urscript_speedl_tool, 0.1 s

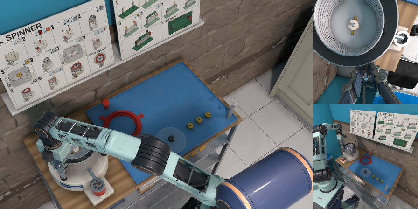R -283 1251 579, -2 100 -3, 91 1 -40, 20. Base. Camera 1445, 5 82 57, 100 -6 0

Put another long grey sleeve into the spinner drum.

speedl(in_tool([0.000, 0.000, 0.000, 0.00, 0.00, 0.00]), a=5)
rq_move(191)
set_base([0.000, 0.000, 0.00])
